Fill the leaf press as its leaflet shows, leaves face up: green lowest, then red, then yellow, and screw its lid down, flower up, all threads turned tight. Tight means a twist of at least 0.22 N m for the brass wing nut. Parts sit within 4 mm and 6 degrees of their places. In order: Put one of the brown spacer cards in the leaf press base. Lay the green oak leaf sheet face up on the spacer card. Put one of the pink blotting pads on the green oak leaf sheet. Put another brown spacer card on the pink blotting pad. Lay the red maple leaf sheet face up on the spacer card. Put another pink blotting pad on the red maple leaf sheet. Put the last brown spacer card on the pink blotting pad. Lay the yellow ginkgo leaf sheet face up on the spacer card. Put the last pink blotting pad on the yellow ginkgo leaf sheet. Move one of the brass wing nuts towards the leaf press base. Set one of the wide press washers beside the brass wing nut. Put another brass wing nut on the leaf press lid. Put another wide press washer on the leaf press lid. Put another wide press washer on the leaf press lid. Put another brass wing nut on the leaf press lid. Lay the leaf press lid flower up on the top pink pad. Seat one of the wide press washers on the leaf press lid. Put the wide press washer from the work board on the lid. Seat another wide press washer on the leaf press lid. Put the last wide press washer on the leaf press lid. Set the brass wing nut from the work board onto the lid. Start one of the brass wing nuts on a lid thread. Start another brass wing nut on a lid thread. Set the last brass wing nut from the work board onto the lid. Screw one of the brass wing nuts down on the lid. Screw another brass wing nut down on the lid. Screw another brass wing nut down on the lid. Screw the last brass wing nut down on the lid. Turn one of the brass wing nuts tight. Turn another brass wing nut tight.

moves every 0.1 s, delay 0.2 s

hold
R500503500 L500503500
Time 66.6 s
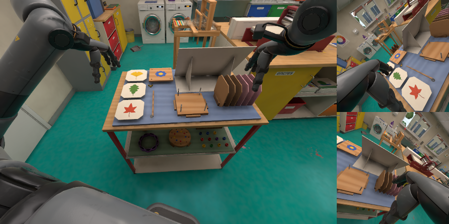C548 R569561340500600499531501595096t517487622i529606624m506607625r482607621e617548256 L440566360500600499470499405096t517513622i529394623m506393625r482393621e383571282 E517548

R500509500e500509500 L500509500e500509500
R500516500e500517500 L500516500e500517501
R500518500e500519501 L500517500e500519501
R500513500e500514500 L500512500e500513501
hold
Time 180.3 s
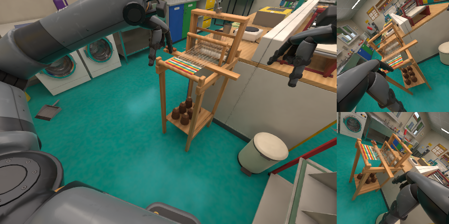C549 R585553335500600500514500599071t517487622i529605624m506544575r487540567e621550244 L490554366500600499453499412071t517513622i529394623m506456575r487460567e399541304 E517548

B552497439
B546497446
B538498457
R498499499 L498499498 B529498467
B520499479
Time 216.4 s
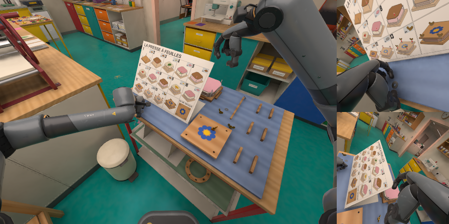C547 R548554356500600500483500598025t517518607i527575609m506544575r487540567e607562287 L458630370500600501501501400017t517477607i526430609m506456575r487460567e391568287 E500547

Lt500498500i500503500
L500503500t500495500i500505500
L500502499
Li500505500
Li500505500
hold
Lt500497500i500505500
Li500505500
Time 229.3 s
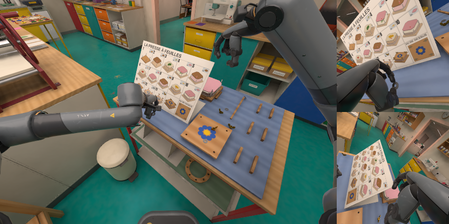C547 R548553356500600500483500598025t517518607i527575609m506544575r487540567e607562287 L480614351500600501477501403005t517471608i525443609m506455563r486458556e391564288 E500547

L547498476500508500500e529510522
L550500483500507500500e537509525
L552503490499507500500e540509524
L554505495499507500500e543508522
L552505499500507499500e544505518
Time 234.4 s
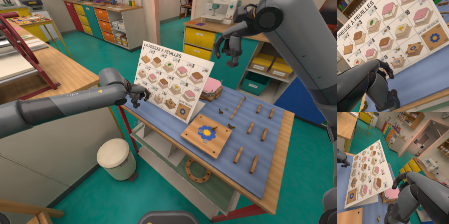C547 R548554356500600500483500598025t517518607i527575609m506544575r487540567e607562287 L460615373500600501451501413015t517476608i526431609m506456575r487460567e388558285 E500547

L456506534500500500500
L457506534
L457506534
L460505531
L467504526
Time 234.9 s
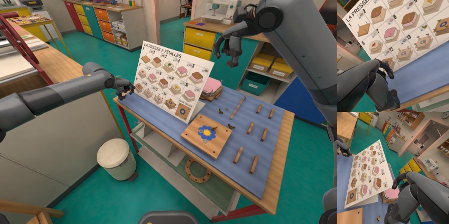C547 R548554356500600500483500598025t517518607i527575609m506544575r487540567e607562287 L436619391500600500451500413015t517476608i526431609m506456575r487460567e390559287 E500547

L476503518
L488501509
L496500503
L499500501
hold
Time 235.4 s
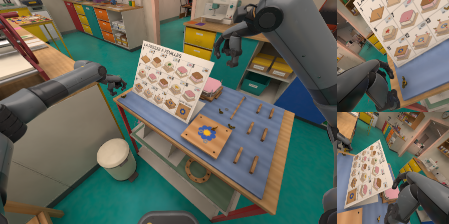C547 R548554356500600500483500598025t517518607i527575609m506544575r487540567e607562286 L423620401500600500451501413015t517476608i526431609m506456575r487460567e396561293 E500547

hold
hold
L502501498499493500500e497494499
L505502497499486500500
L506503497500483500500
L505504497500483500500
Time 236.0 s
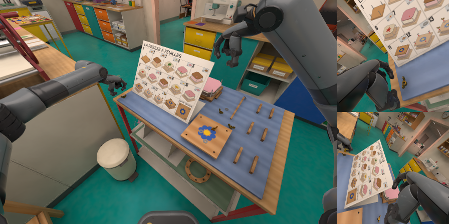C547 R548554356500600500483500598025t517518607i527575609m506544575r487540567e607562287 L423621401500600500458500409015t517476608i526431609m506456575r487460567e396560293 E500547

L505504497500484500500
L505503498501484500500
L505504498500483500500
L504505498500484500500
L504507498500489500500
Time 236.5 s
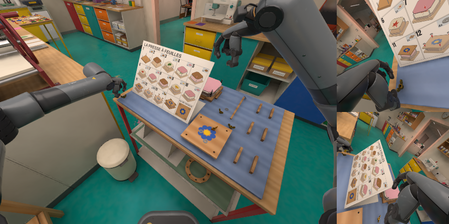C547 R548554356500600500483500598025t517518607i527575609m506544575r487540567e607562287 L426622399500600500488500401015t517476608i526431609m506456575r487460567e394560291 E500547

L503510498500495499500
L501511499
L500511500
L500511500
L501510500
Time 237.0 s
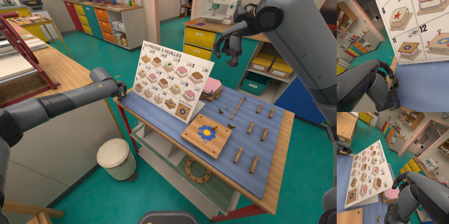C547 R548554356500600500483500598025t517518607i527575609m506544575r487540567e607562287 L427627399501600500502500400015t517476608i526431609m506456575r487460567e395563291 E500547

L500506500
hold
hold
L500503499t500498501i500502501
L500501498t500495501i499504501
hold
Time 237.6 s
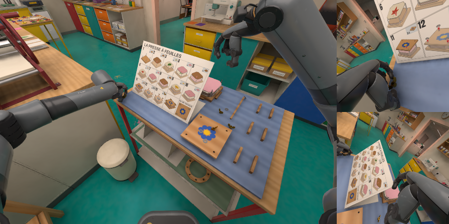C547 R548554356500600500483500598025t517518607i527575609m506544575r487540567e607562287 L427630399501600500501500400015t517476607i526431608m506456575r487460567e395564292 E500547

Li499505500
Li499506500
hold
Lt500498500i499506500
Lt500497500i499506500
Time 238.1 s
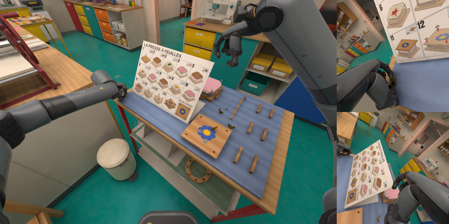C547 R548553356500600500483500598025t517518607i527575609m506544575r487540567e607562287 L427629398501600500501500400007t517471608i525438609m506456575r487460567e395564291 E500547

Li499506500
Lt500497500i499506500
Lt501499499i500502498
Lt501496497i500505496m500500498r500500498
L499502499t502492496i500507494m500500497r500500497
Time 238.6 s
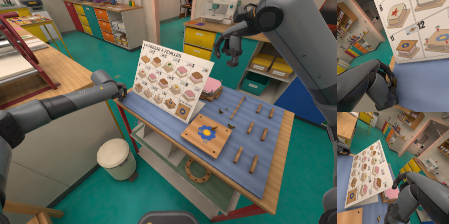C547 R548554356500600500483500598025t517518607i527575609m506544575r487540567e607562287 L427629398501600500501500400003t517469608i525444610m506456575r487460567e395564291 E500547

L500497500m500500497r500500497
L500492500t501491497i499509496m500500497r500500497e499492501
L501488500m500500497r500500497
L502486499m500500497r500500497
L508484493500503501500t503491497m500500497r500500497
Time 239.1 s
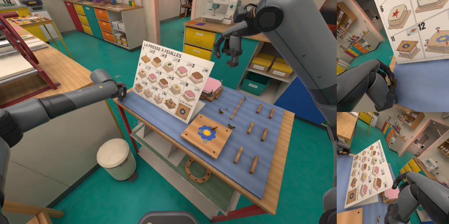C547 R548554356500600500483500598025t517518607i527575609m506544575r487540567e607562287 L427627398501600500501500400001t516468607i525445609m506456571r487460563e395563291 E500547

L517483486500507501500
L529488477500512500500m500500497r500499497
L538494469500516500500
L542497466500517500500m500500497
L542498466499518500500m500499498r500499499
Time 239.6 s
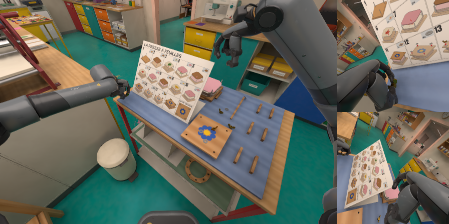C547 R548554356500600500483500598025t517518607i527575609m506544575r487540567e607562287 L437620391500600500488500401001t516468607i525445609m506456566r487459558e391559289 E500547

L542498465499518499500e496495496
L541498466499517499500e497495497
L542498466500518500500e500499500
L543498465500518500500e503499504
L543497466499518500500
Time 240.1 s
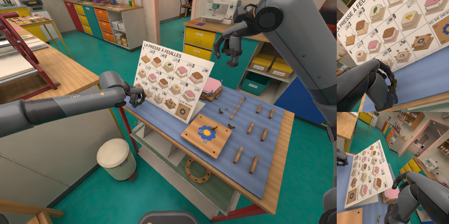C547 R548554356500600500483500598025t517518607i527575609m506544575r487540567e607562287 L460619373500600500457500410001t516468607i525445609m506455564r487458557e388557286 E500547

L542498466499517500500
L542497466500517499500
L541498466500518499500
L542497468500518500500
L543497469499517500500
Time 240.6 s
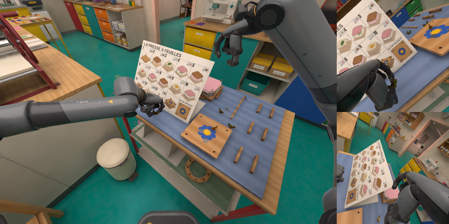C547 R548553356500600500483500598025t517518607i527575609m506544575r487540567e607561287 L483617354500600500429500429001t516468607i525445609m506455564r487458557e391557288 E500547

L545497471499518500500
L546498473500518500500e525500520
L548498475500518500500
L549498478500517500500
L551498480500517500500
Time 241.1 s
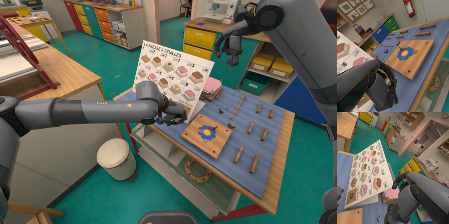C547 R548553356500600500483500598025t517518607i527575609m506544575r487540567e607562287 L508617338500600500410500457001t516468607i525445609m506455564r487458557e401559297 E500547

L551498483500518500500
L550498484500518499500
L546499486500516499500
L536504489500512500500
L524510493500508500500
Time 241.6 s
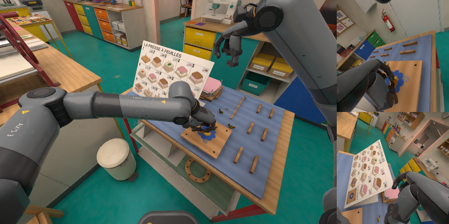C547 R548553356500600500483500599025t517518607i527575609m506544575r487540567e607562287 L536616329500600500401500488001t516468607i525445609m506455564r487458557e422560308 E500547

L511513496
L503513498
L500512500
L500511500e499503499
L500506500
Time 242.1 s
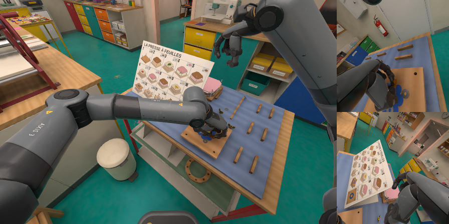C547 R548553356500600500483500598025t517518607i527575609m506544575r487540567e607562287 L545622326499600500400499498001t516468607i525445609m506455564r487458557e434563310 E500547

hold
L499504500500500500500
hold
Lt503494498i500507496r500499500
Lt501498500i500502499
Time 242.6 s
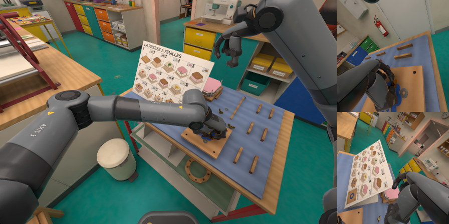C547 R548554356500600500483500598025t517518607i527575609m506544575r487540567e607562287 L545623326500600500400500498001t516468607i525445609m506455564r487458557e434564310 E500547

Lt500501500i500499500r500501500
Lt500501500r500501500
Lt500502500i500498500
Lt500503501i500497501
Lt500507502i501491501m500500502r500500502
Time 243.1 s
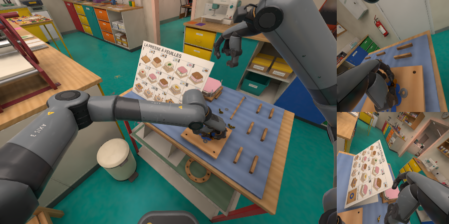C547 R548554356500600500483500598025t517518607i527575609m506544575r487540567e607562287 L545624326500600500400500498002t516469606i525445608m506455564r487458557e434564310 E500547

Lt501513501i502482501m500501505r500501505
Lt502518502i502476500m500502507r500502506
Lt502517502i502479500m500501507r500501506
Lt502514501i502486500m500500506r500500505
L498504500i500500501
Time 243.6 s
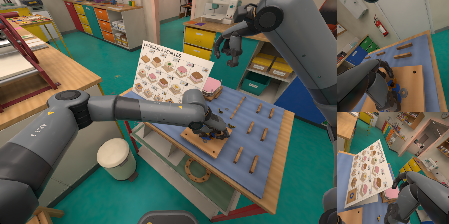C547 R548554356500600500483500598025t517518607i527575609m506544575r487540567e607562287 L545623326500600500400500499025t517482607i527425608m506457570r487460562e434564310 E500547

Li499507501
Li499508501r500500501
Lt500504498
Lt500503498
Lt499501498
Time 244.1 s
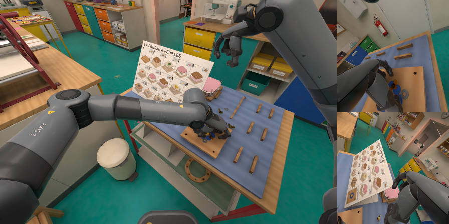C547 R548554356500600500483500598025t517518607i527575609m506544575r487540567e607562287 L545623326499600500400499499033t518490609i527424609m506456574r487460566e435564310 E500547

Lt499501498
Lt499500498
Lt499500498
hold
L500500500t499498498
L501495500t499496499i500503499
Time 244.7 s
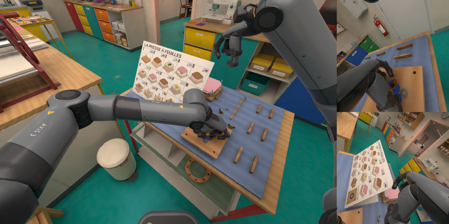C547 R548554356500600500483500598025t517518607i527575609m506544575r487540567e607562287 L545623326499600500400499498030t518487608i527425609m506456574r487460567e435564310 E500547

L501489500t500493499i500506498m500500498r500500498
L499483500t500491499i499509497m500500497r500500497
L491477502500496500500t500499500i500497501m500500501r500500501
L481473506500492500500r500500502
L469472510500488500500
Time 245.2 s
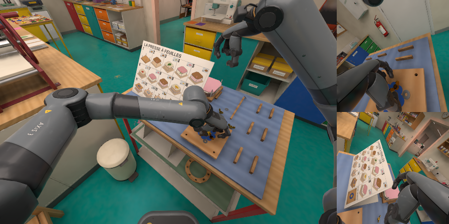C547 R548554356500600500483500598025t517518607i527575609m506544575r487540567e607562287 L545619326500600500400500498020t518480607i526431607m506456573r487460565e434562310 E500547

L460472513500484500500e462483491
L457473513500482500500e461482488
L456473513500482500500e463483486
L457474513499482501500e466483483
L457473514500482501500
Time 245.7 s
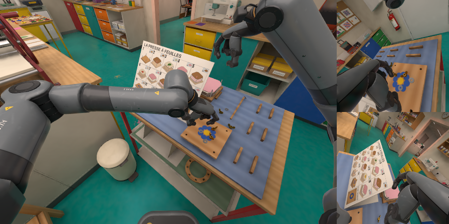C547 R548554356500600500483500598025t517518607i527575609m506544575r487540567e607562287 L528604331500600500403500474024t517482607i527425609m506456575r487460567e417554306 E500547

L457474514500483501500
L456474514499482500500
L457474514499482500500
L457473514500482501500
L457473514500482501500
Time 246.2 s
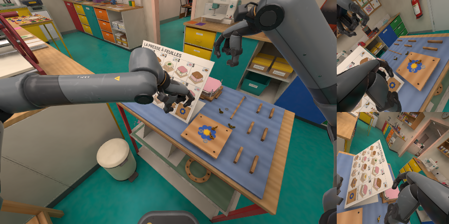C547 R548553356500600500483500598025t517518607i527575609m506544575r487540567e607561287 L504588339500600500418500443024t517482607i527425609m506456575r487460567e398545295 E500547

L457473514500483501500e480482475
L456473514500483501500e484482476
L457473514500482500500e486486477
L457473514500482500500e489488479
L457473514499482501500e491488481
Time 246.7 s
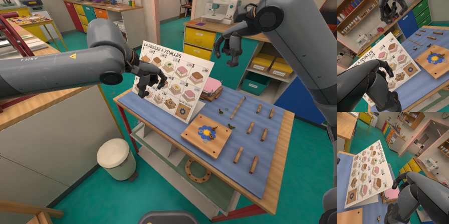C547 R548554356500600500483500598025t517518607i527575609m506544575r487540567e607562287 L480574346500600500441500419024t517482607i527425609m506456575r487460567e387537282 E500547

L457473514499482501500e493489483
L458473514500482501500e494491485
L463477512500485500500e496493489
L469481510500488500500
L482489506500493501500
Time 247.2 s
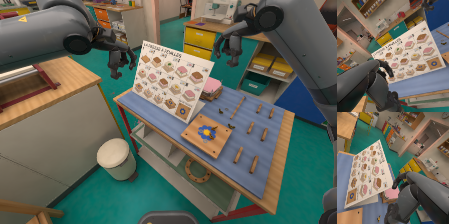C547 R548553356500600500483500598025t517518607i527575609m506544575r487540567e607562287 L456559353500600500471500404024t517482607i527425609m506456575r487460567e382531272 E500547

L495496502500497501500
hold
hold
B500500501
B499500506
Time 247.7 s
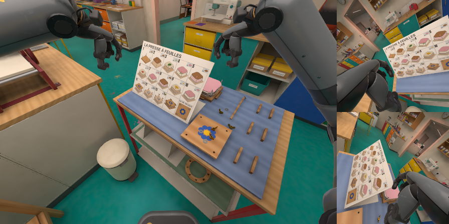C547 R548554356500600500483500598025t517518607i527575609m506544575r487540567e607562287 L448554356500600500483500401024t517482607i527425609m506456575r487460567e381529270 E500547

B496500515
B493500527
L498500498 B490500537
R498499499 B488499547
R498499499 L498500499 B486499556
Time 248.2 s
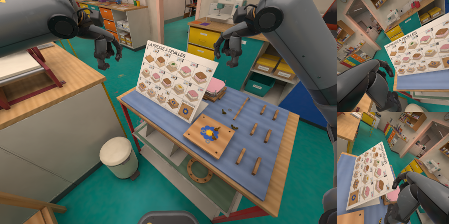C547 R548554356500600500483500598025t517518607i527575609m506544575r487540567e606562286 L448554356500600499483499401024t517482607i527425609m506456575r487460567e381529270 E500547

B484499562
R499500500 B482499568
L499499498 B480499573
B480499576
B479498580
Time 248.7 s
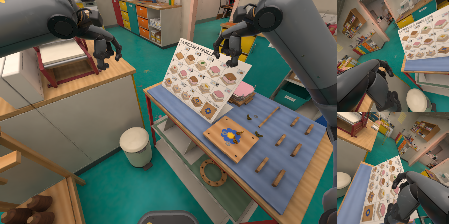C547 R548554356500600500483500598025t517518607i527575609m506544575r487540567e606562286 L448554356500600499483499401024t517482607i527425609m506456575r487460567e381529269 E500547

B479498582
B479498578
B480498575
B481499571
B482499566
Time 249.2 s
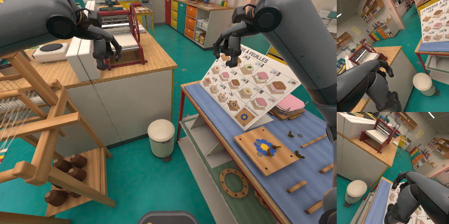C547 R548554356500600500483500598025t517518607i527575609m506544575r487540567e607562287 L447554356500600499483500401024t517482607i527425609m506456575r487460567e381529269 E500547

B484499560
B486499554
L501500501 B488499544
R501500500 B491499534
B493499525
